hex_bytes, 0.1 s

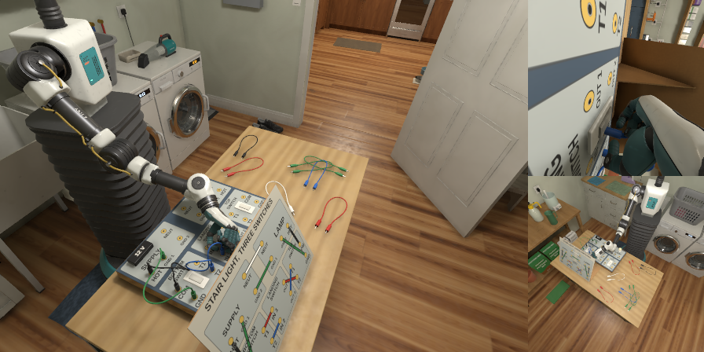R -109 773 493, -13 54 -83, 98 -3 -17, 10, tips 17 29 106, 18 65 108, 7 44 73, -10 41 64, -21 39 57. Base. Camera 830, 2 67 74, 100 -3 0

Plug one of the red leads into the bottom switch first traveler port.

7F87FD7F6800800800E4E800800800800800800800800800800803812800800800800800800
